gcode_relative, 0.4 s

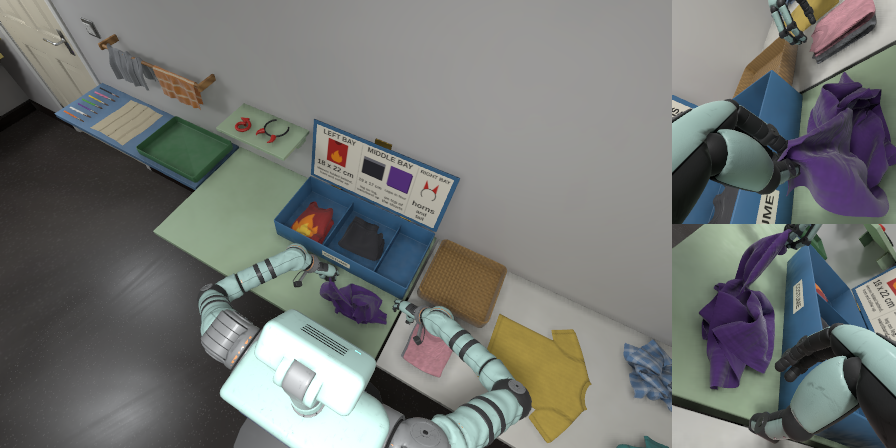R 436 -78 123, 3 8 -100, 35 93 9, 43, tips 12 11 104, 18 68 106, 3 67 106. L 416 206 144, 7 -10 -99, -53 84 -12, 0, tips 11 -39 102, 18 -44 105, 2 -42 104. Base. Camera -79 -102 1385, 48 28 -83, 51 -86 1

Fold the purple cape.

T1 G91 G1 X0.0 Y0.0 Z0.0 A0.0 B0.0 C0.0 S43.7
T2 G91 G1 X3.3 Y-1.3 Z37.4 A-2.7 B-2.0 C4.6 S0.0
